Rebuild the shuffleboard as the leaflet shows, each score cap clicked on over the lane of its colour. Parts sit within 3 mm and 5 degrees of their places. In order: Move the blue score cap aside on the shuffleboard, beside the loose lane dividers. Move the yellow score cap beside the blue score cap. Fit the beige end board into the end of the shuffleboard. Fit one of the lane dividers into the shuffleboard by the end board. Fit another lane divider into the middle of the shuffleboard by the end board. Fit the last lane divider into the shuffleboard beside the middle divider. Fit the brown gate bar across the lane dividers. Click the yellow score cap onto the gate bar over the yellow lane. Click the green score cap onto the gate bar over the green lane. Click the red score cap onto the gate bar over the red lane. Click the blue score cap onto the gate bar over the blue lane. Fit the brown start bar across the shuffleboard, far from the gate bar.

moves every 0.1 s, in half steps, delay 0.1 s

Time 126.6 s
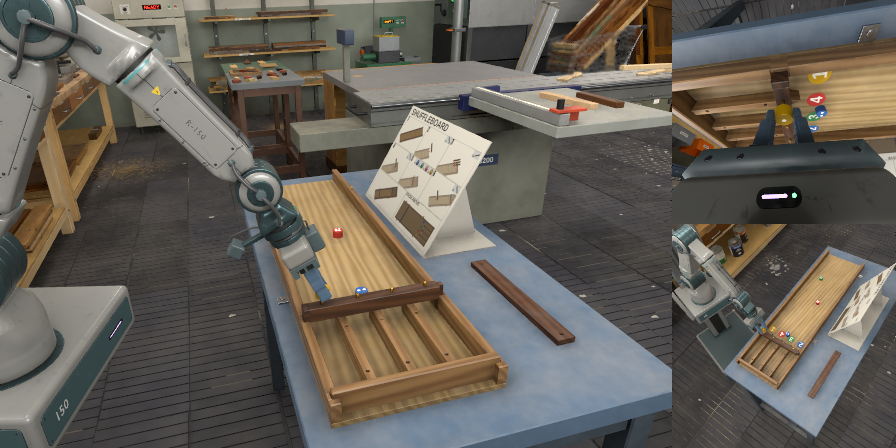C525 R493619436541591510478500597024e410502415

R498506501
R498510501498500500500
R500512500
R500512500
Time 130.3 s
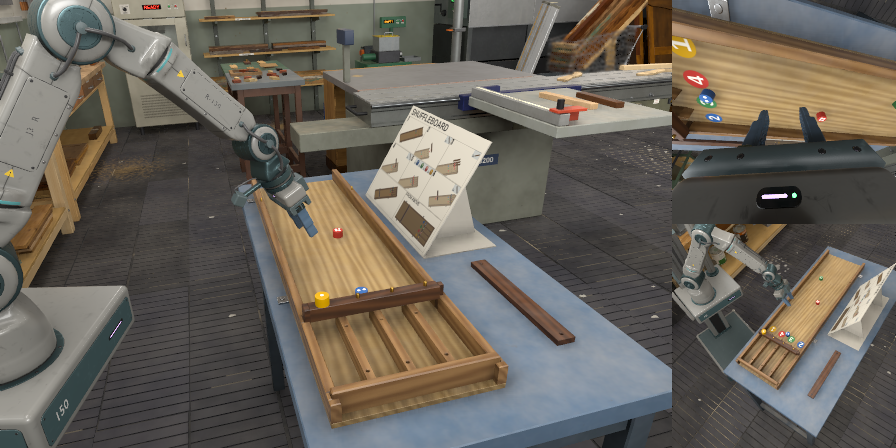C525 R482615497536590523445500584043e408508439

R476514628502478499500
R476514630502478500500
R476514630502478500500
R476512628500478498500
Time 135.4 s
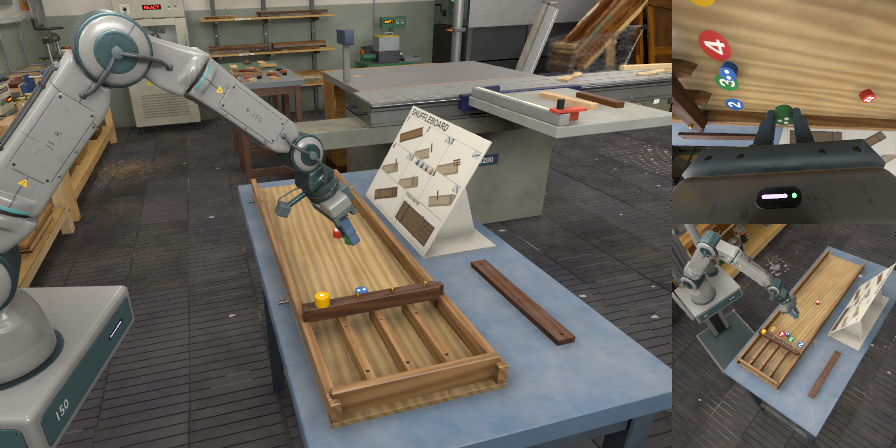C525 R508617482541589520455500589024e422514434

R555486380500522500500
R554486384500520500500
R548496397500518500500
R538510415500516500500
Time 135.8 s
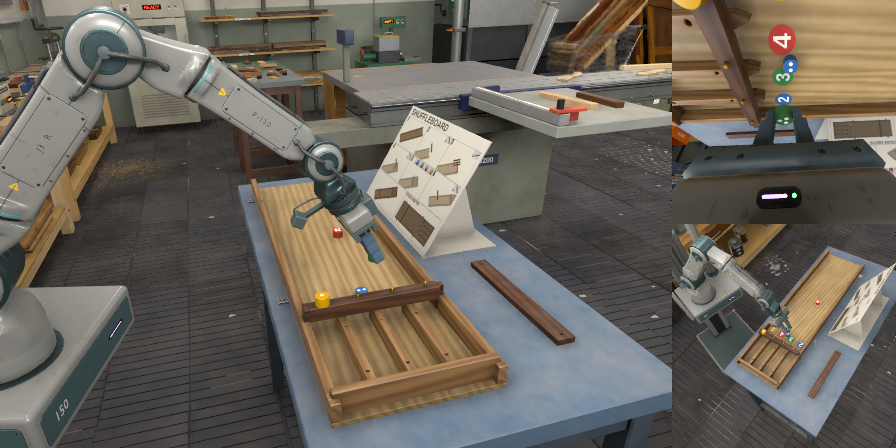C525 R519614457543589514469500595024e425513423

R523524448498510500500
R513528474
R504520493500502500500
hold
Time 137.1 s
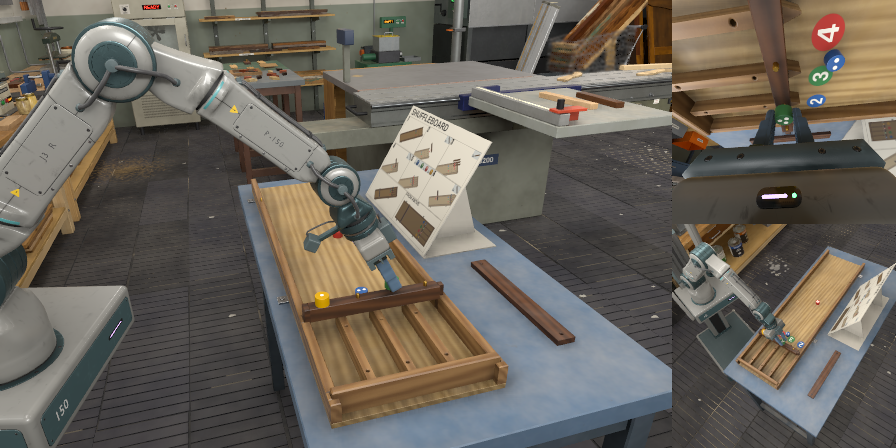C525 R524620444543590510477500597024e430517420

R500512500
R500510500
R500510500
R500512502
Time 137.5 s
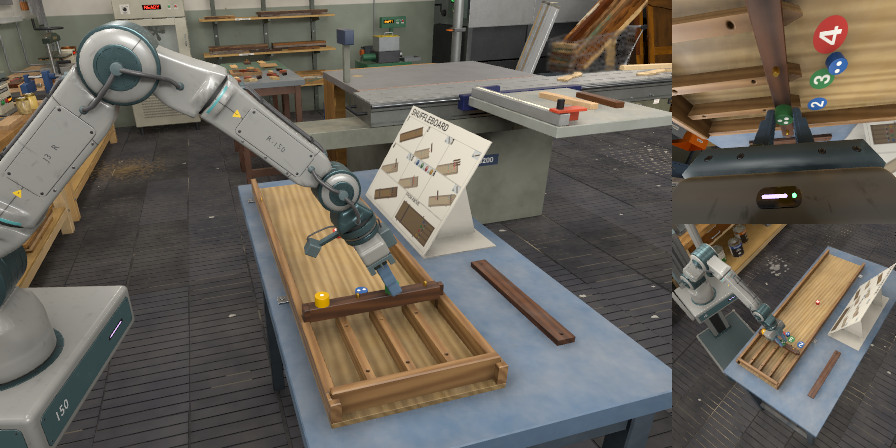C525 R524622444543589510477500597024e431518420

R500518502
R500522500
R500500500500500500500
R500500500500500502500
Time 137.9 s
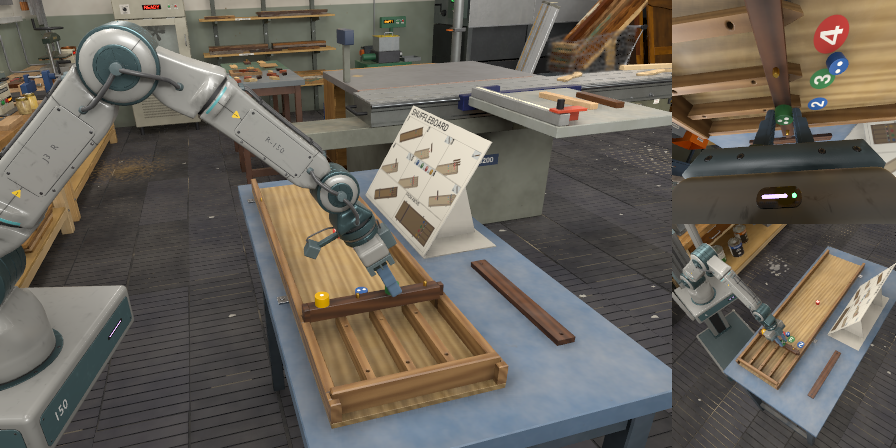C525 R524623444544589510477500597024e431518420

hold
hold
hold
hold
R500500502500500500520
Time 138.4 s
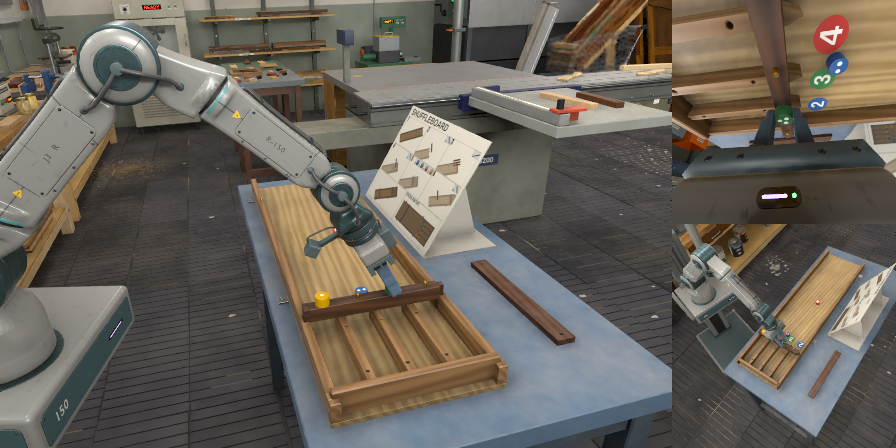C525 R524623444544589510477500597024e431518420

hold
hold
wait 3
R500484500
R500468502
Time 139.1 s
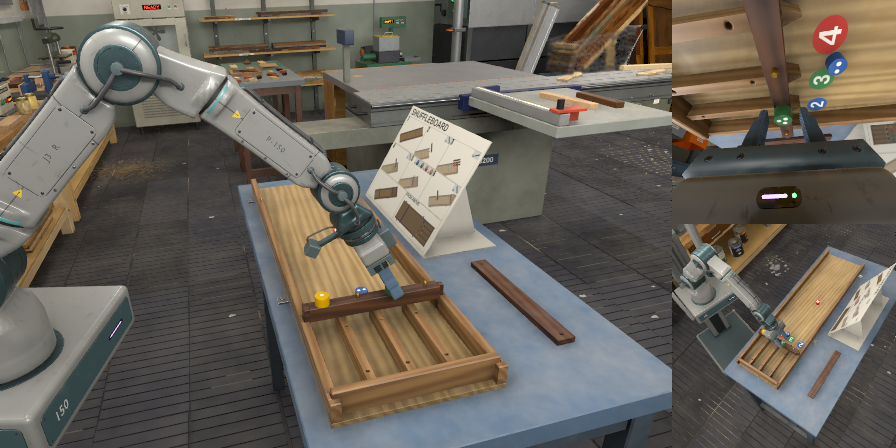C525 R524623445544589510477500597044e431518421

R494446517500496500500
R486440538500492502500
R478456573500488500500
R469486601500484500500
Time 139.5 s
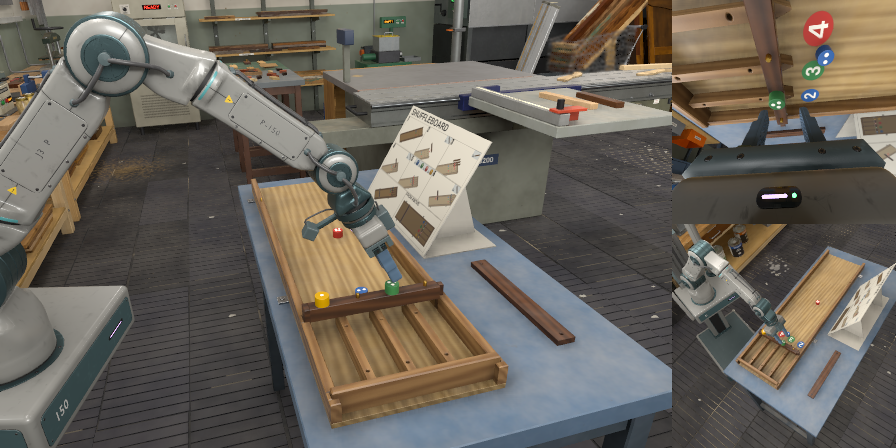C525 R523613448543589511474500597044e427514421

R464508619500480500500
R464516621501478502500
R464518621502478500500
R464520621500478500500
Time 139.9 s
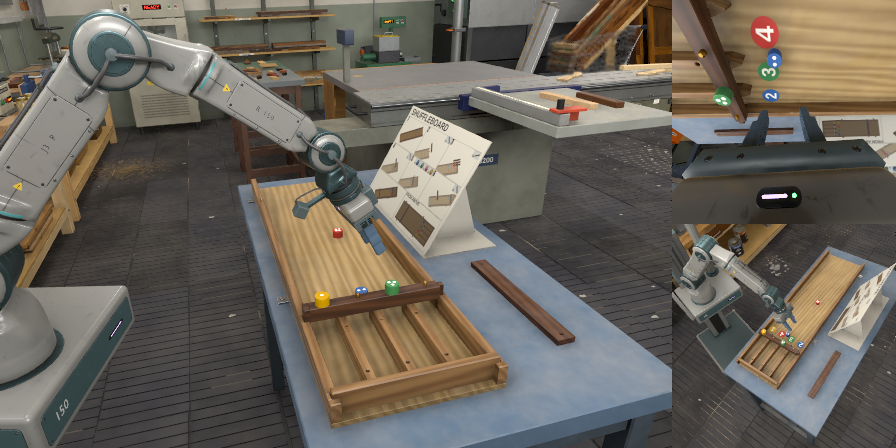C525 R517613470541590517462500593044e425515429

R461520622500478500500
R462518620500480500500
R464518619500480500500
R464518621500480500500
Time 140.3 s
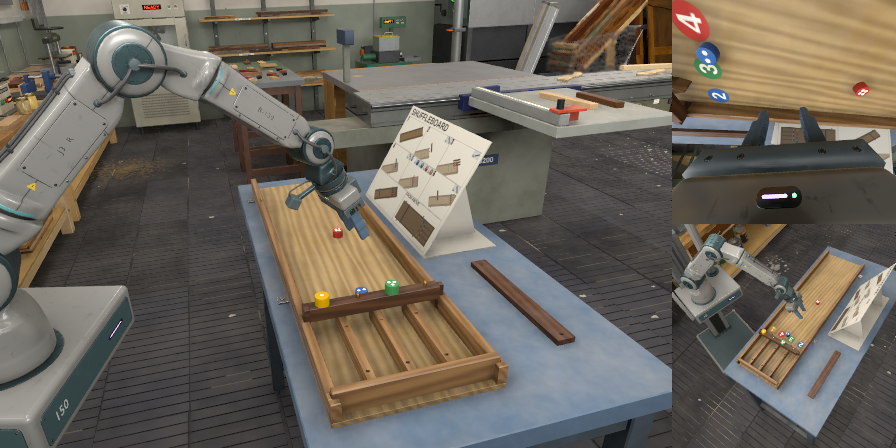C525 R509617495538590523449500586044e425519439

R464520621502478500500
R463518615502480500500
R467516601500482500500
R473512584500486500500
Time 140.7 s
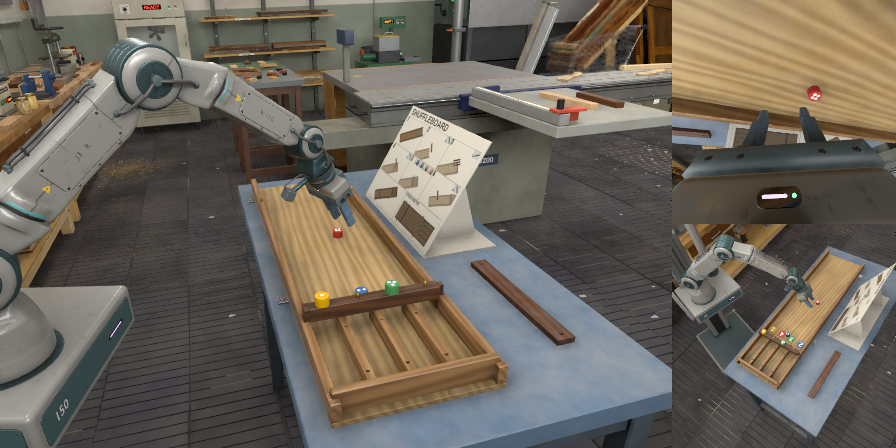C525 R502621520534590528437499577044e426526450

R481510561500488500500
R488506540
R493502519502496500500
hold
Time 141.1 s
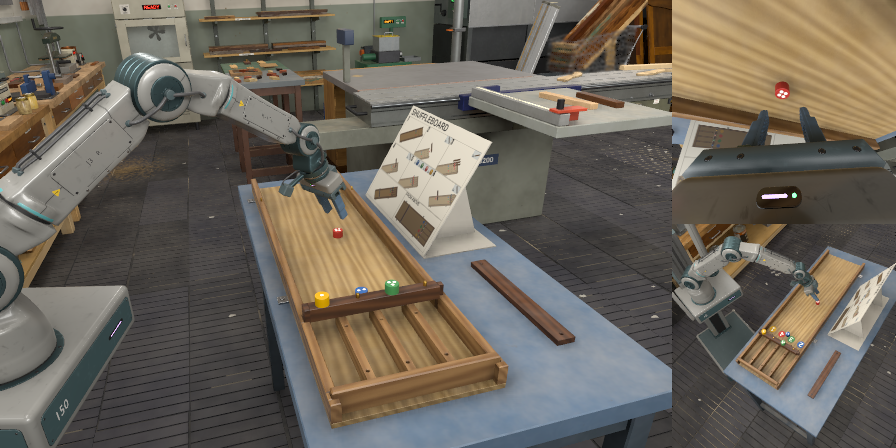C525 R498623533531590531430500572044e426532457

R500500498
hold
hold
R504514499
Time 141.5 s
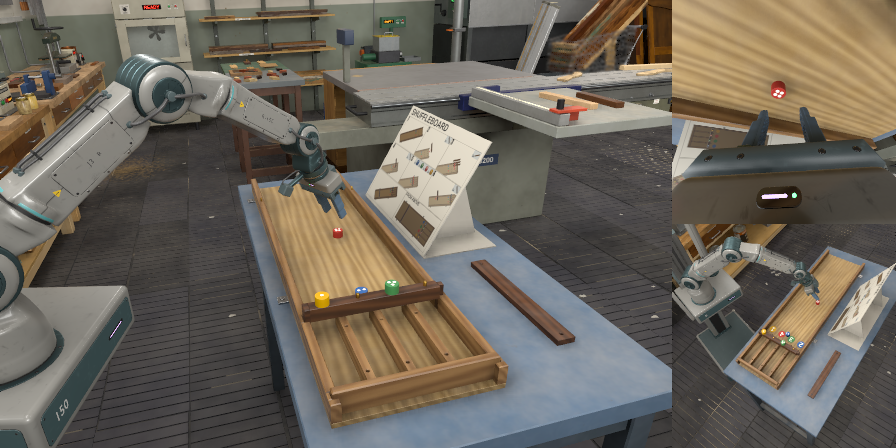C525 R497623534531590532430499571044e426532457

R507530498498500500500
R509550496
R507558498
R503554497
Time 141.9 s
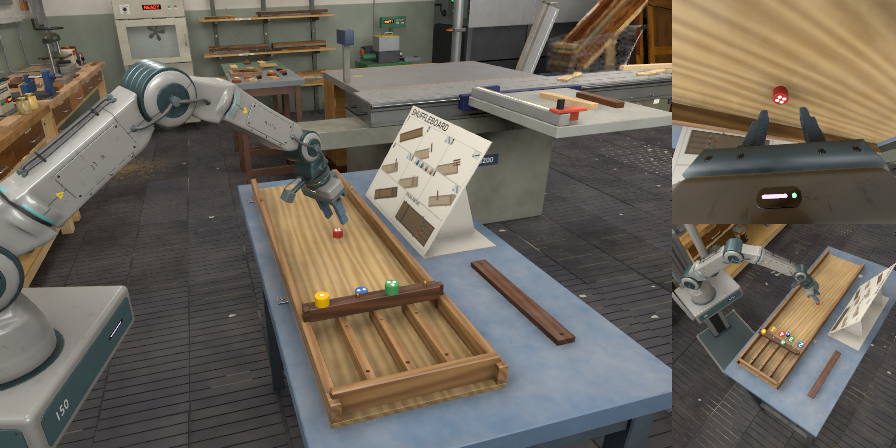C525 R498628534531590531430500571044e428535458

R500538498
R500520500
R500506500
hold
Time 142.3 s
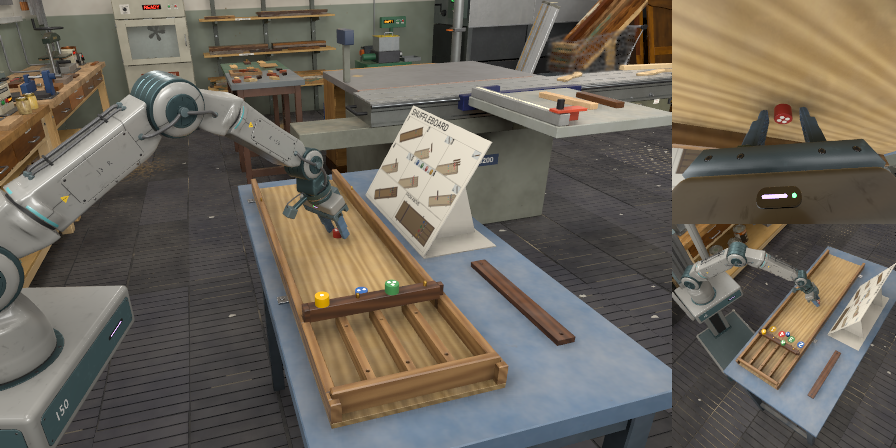C525 R499637534531590531430500571044e429540460

R500498500500500500460
R500500500500500500460
R500500498500500500470
hold
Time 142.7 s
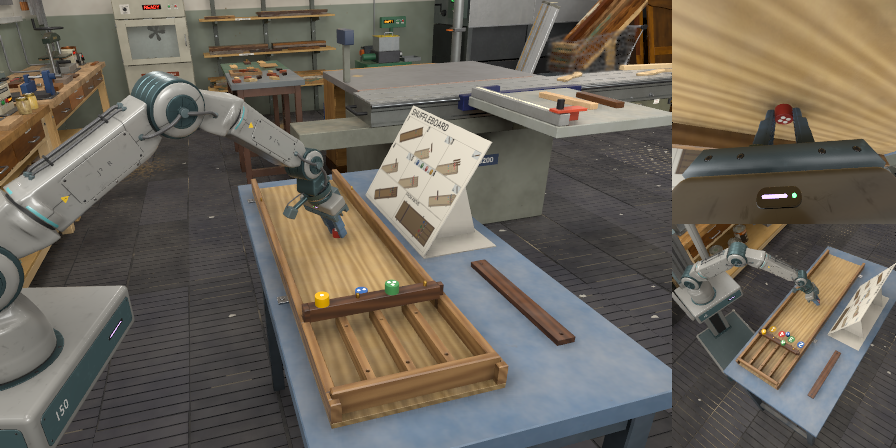C525 R499637534531590531430500571024e429540460

hold
R500500500
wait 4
R500486500
R501468494500502500500
R502452474500504500500
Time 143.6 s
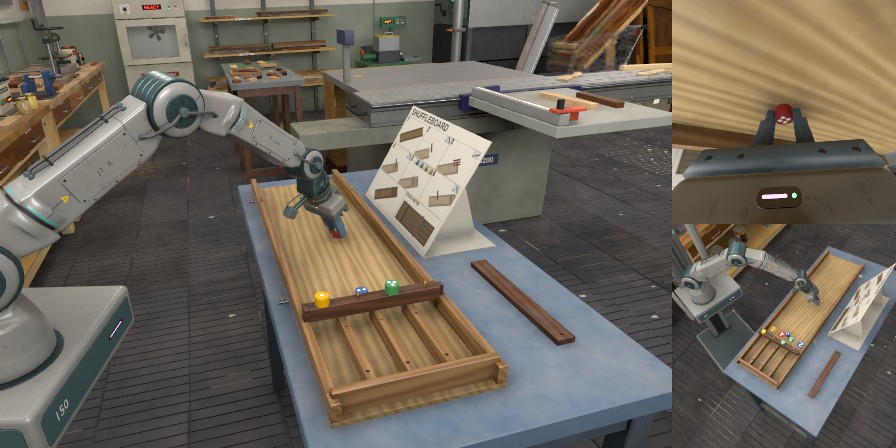C525 R499636534531590531430500571025e429539460

R505446446500508500500
R510456412500514500500
R513468388500520500500
R514476376500522500500
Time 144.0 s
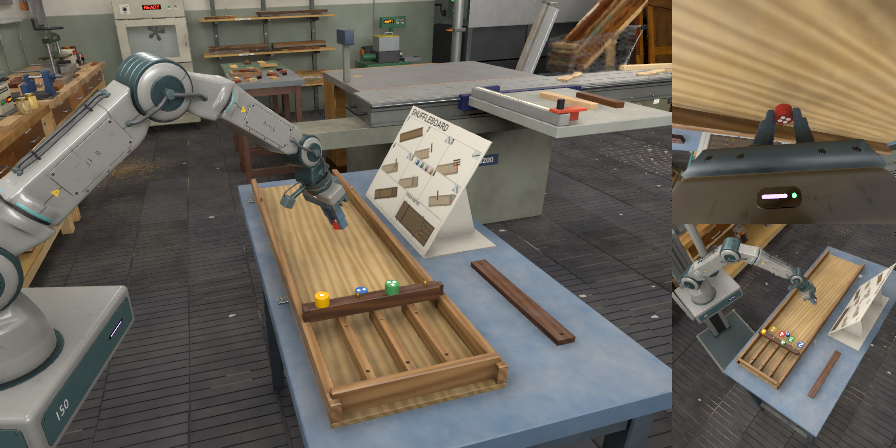C525 R500627524533590529434500575025e427530453

R515478374500522502500
R513478371500520502500
R513478371500520500500
R513478371498522500500
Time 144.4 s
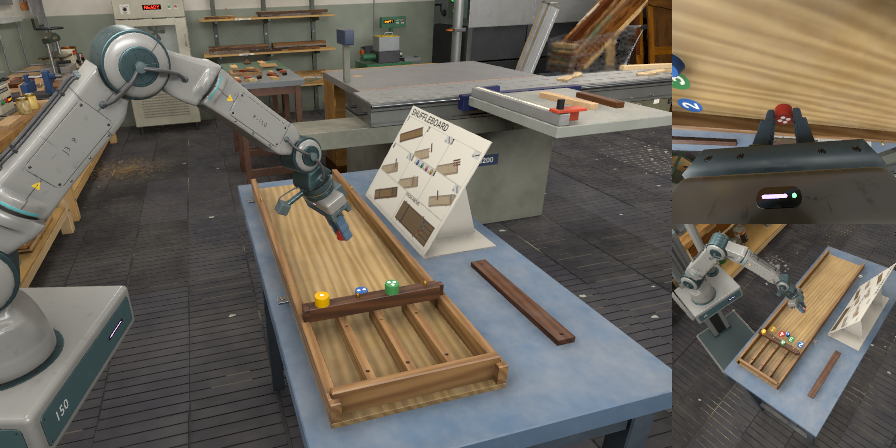C525 R503622498537590524446499584025e424519441

R515478374498522500500
R515478374500522502500
R513478371500520500500
R513478373500520500500
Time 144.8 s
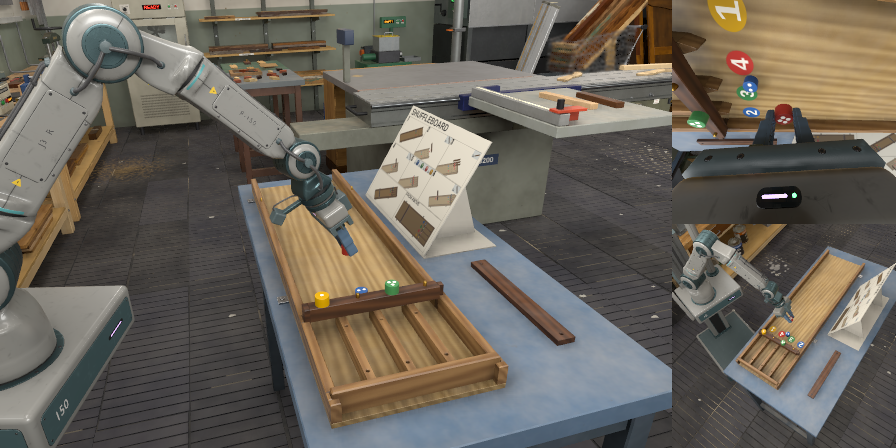C525 R505618472540590518460500591025e420511430

R511482379500520500500
R512492394500518502500
R510506412500516500500
R505520446
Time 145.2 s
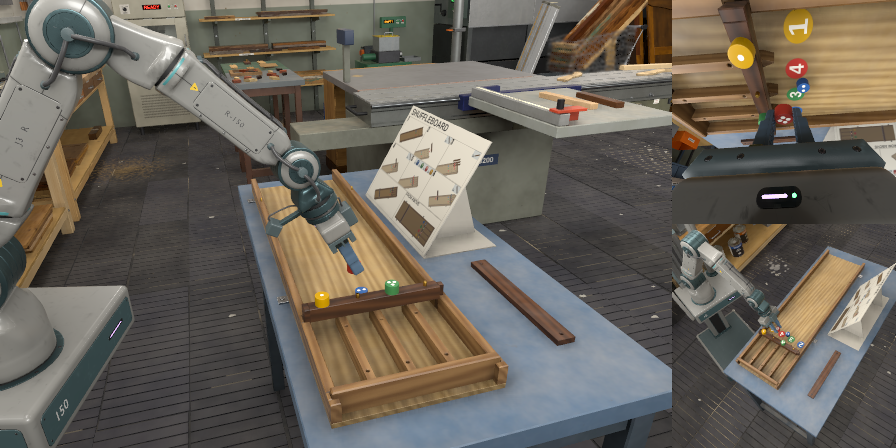C525 R508614448542590513472499596025e417507419

R502526474498504500500
R500518492
R500508500
hold
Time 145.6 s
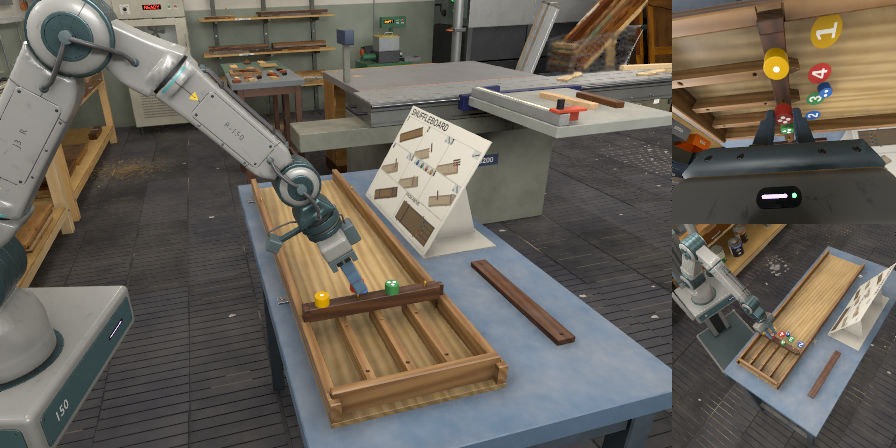C525 R509618440542590510477500597025e419508417

hold
hold
R500502500
R500506500502502500500
R502512500
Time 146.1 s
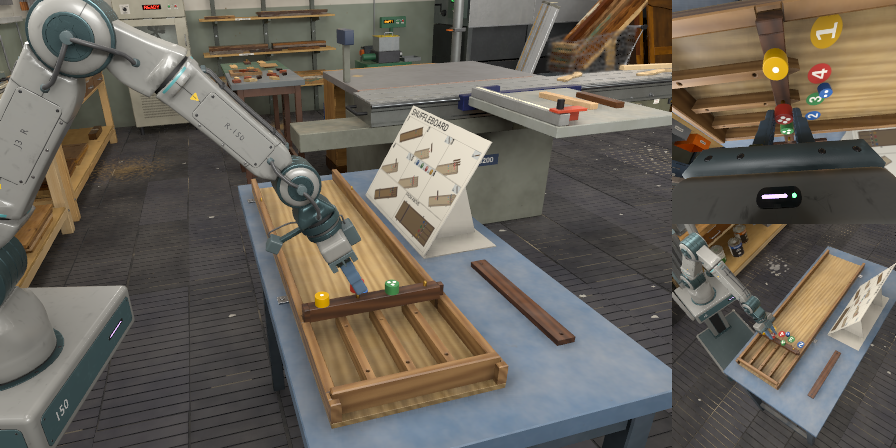C525 R509618440543590510477500597025e419508417

R500512500
R500512500
R500510500
R500512500
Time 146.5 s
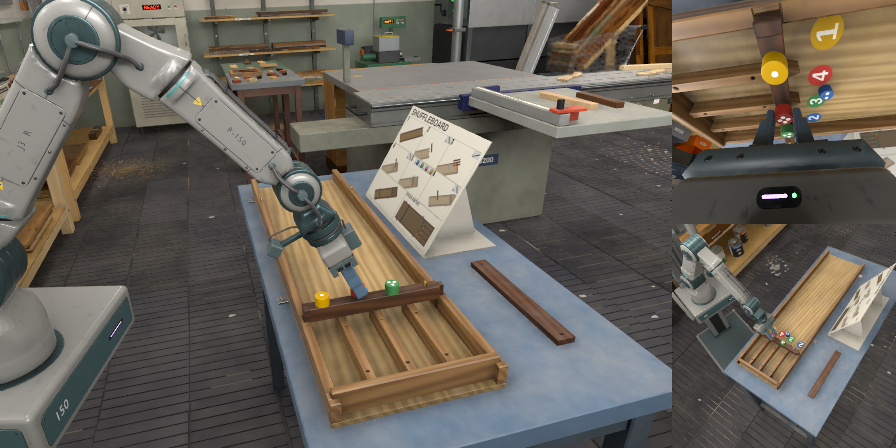C525 R509621440543590511478499597025e421509417

R500510500
R498510500
R500512500
R500518500
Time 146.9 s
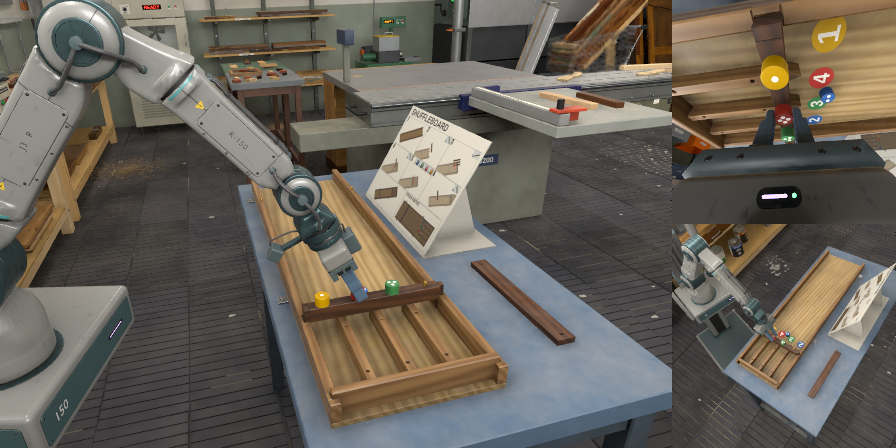C525 R509622440543590511478499597025e422510418

R500520500
R500500500
hold
hold
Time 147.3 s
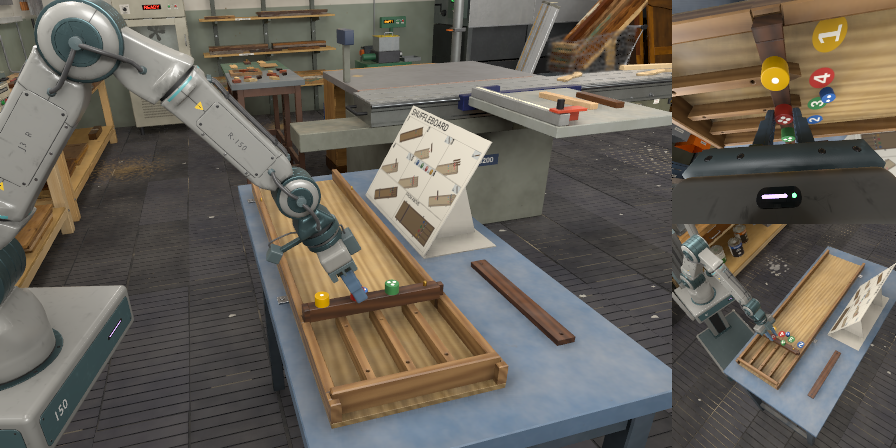C525 R509623440543590511478499597025e422510418

hold
hold
hold
R500500502500500500519
hold
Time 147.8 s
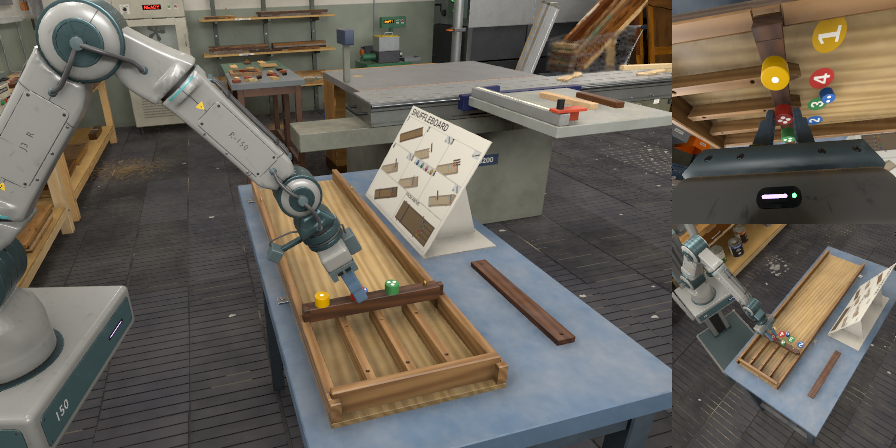C525 R509623440543590511478499597025e422510418

hold
hold
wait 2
R500486500
R501468502
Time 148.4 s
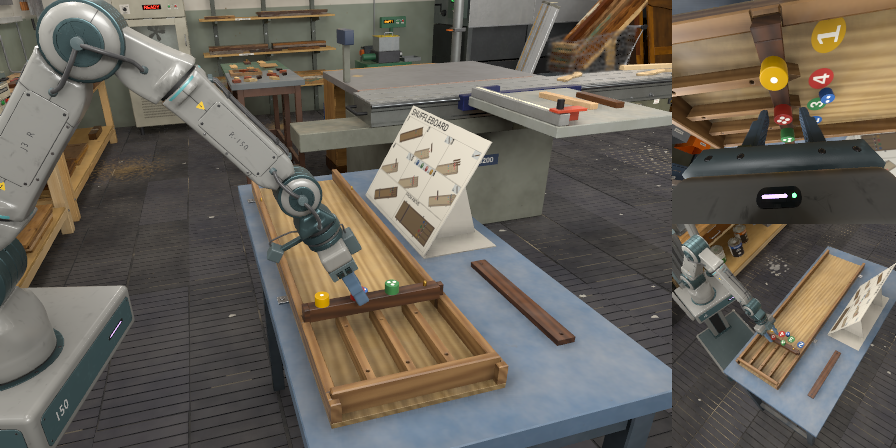C525 R509623440543590511478499597044e422510418

R502450517
R503448536
R508472568498502500500
R511508589498504500503
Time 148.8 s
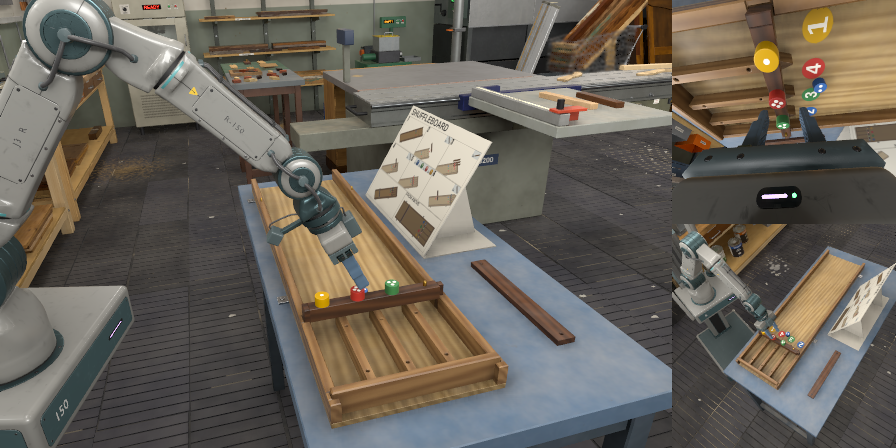C525 R509614444543590511478499597044e418507419

R511538587498504500500
R508546566500504500500
R503542536
R502534517
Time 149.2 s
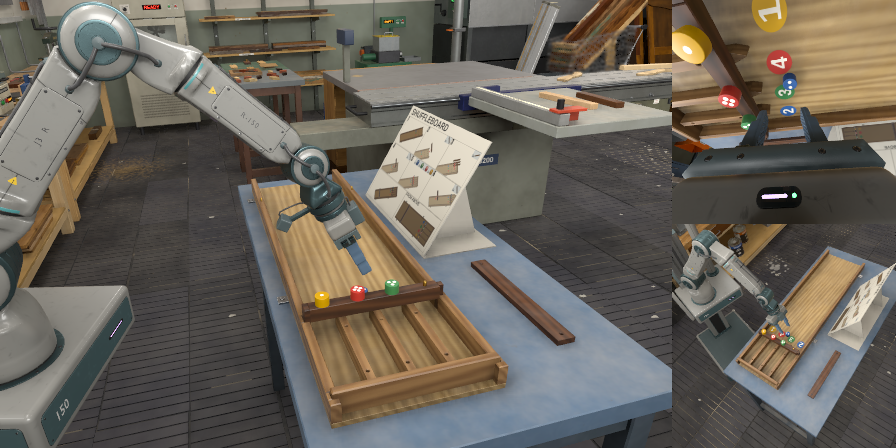C525 R511619460543590509480500598047e421512431

R501518504
hold
hold
hold
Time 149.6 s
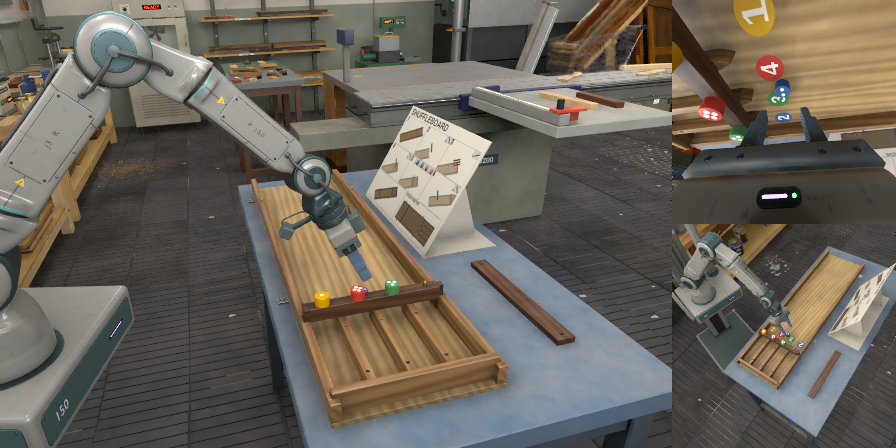C525 R512623462543590509481500598047e423515434

hold
R500514500
R498532500
R499552498498502500500
R499558498
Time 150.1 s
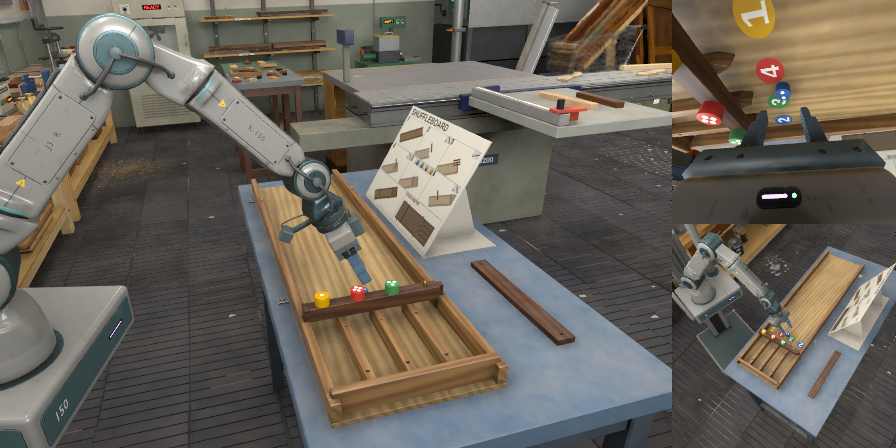C525 R511626462543590509480500598047e424516435

R498552500
R500538500
R500520500
hold
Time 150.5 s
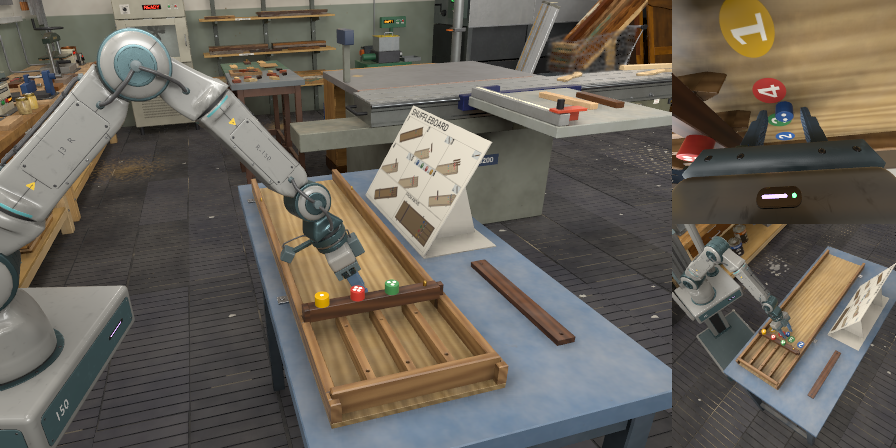C525 R511637462543590508481501598047e428521438

hold
R500500500500500500460
R500500500500500500460
R500500500500500500460
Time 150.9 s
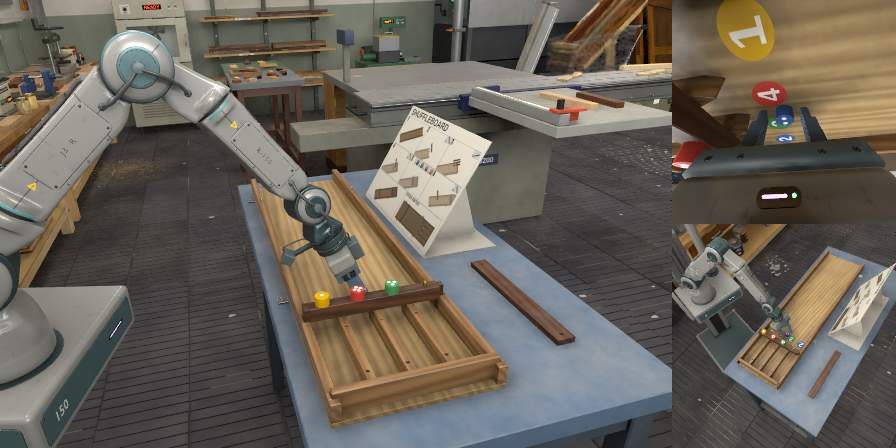C525 R511637462543590508481500598042e428521438

R500500498500500500490
R500500500500500500490
R500500500500500500490
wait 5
R500486500
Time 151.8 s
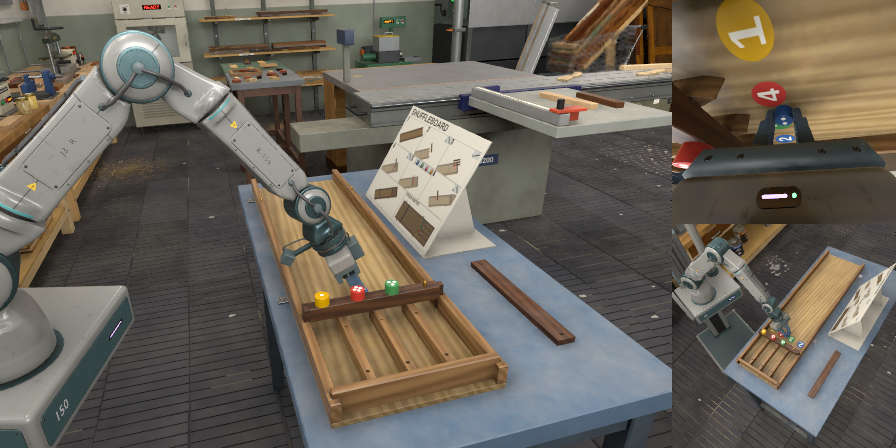C525 R511637462543590508481500598025e428521438

R502468499
R507442496
R519426490
R544418482500498500500
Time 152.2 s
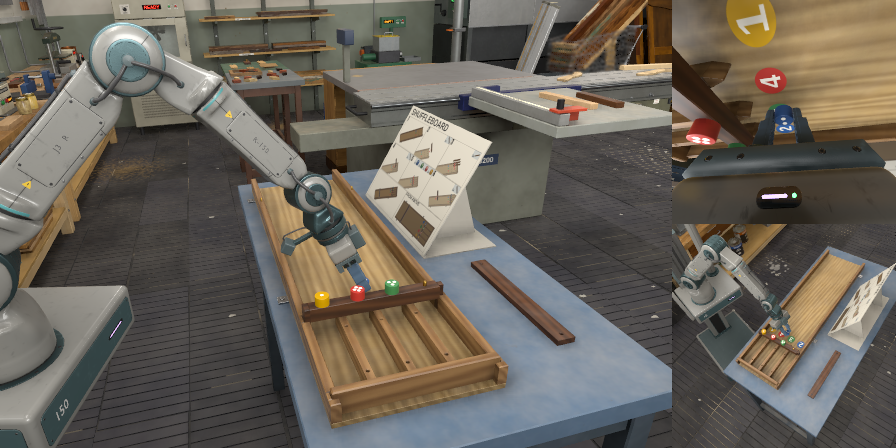C525 R512629461544590508481500598025e426519437

R569424470500496500500
R591444459500496500500
R600464455502496500500
R593488459502496500500
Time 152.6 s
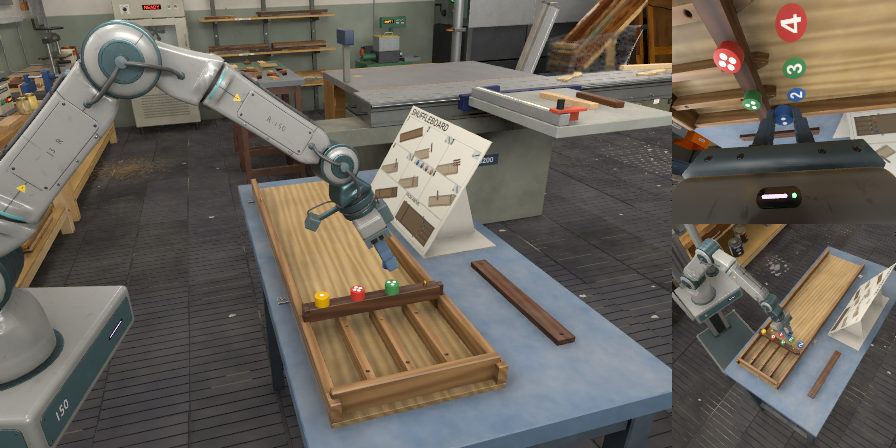C525 R527616455543590509479501598025e428517428

R577506465500496498500
R547520479
R520524493
R504518499
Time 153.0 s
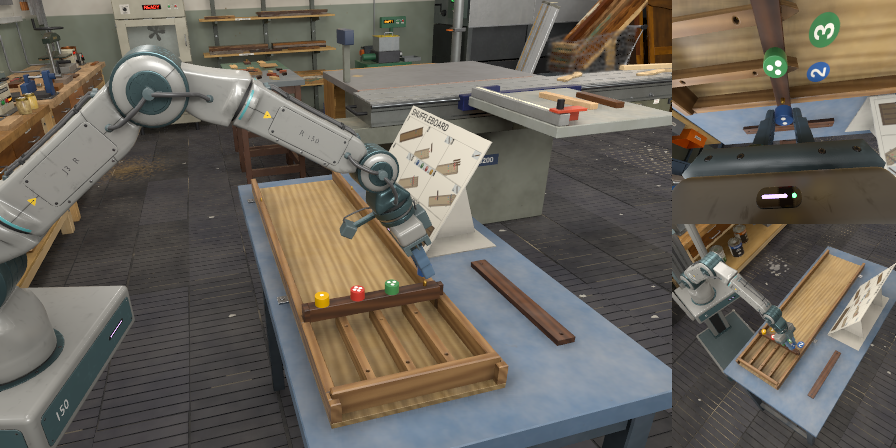C525 R540617449543590510477500597025e438526422

hold
hold
R500500500
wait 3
R500502500
R500506500500500502500
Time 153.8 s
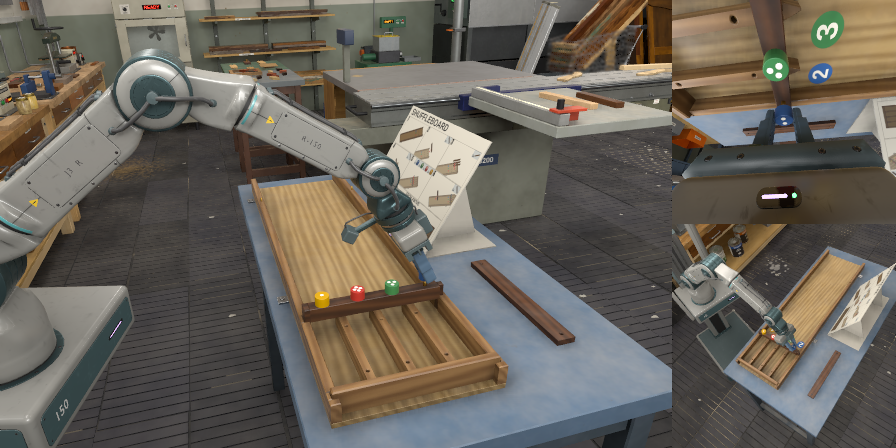C525 R541619449543590510477500597025e439527423

R500510500
R500510500
R500510500
R500510500
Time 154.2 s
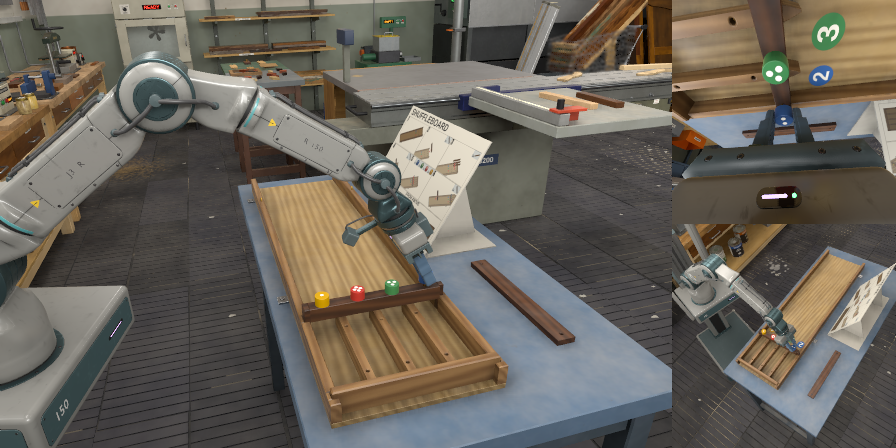C525 R541620449543590510477500597025e440528423

R500512500
R500512500
R500510500
R500512500
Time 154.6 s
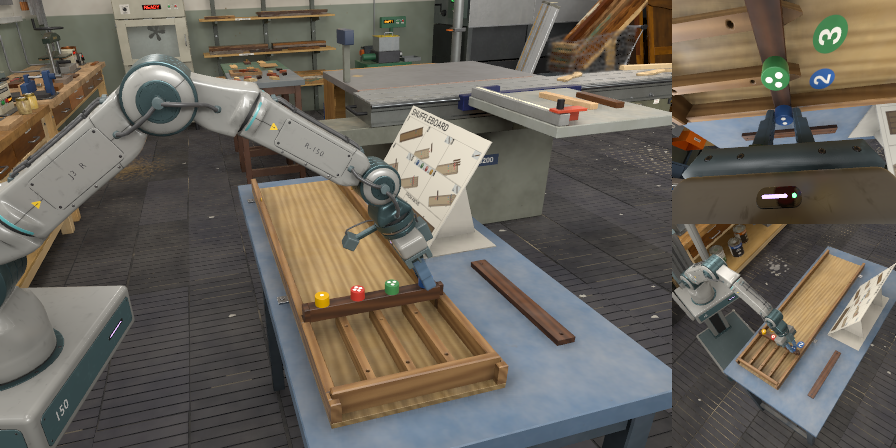C525 R541622449543590510477500597025e440529423

R500518500
R500522500
R502502500500500500500
R502500500
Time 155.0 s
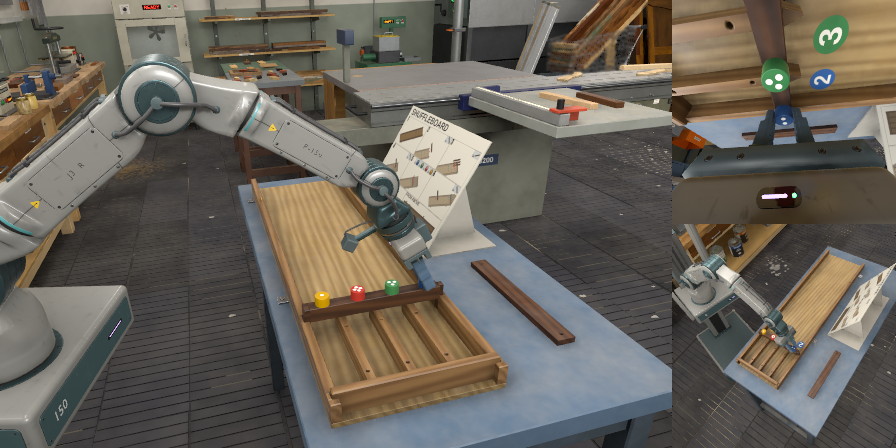C525 R540623449544589510477500597025e440529423

hold
hold
hold
hold
R502500500500500500519
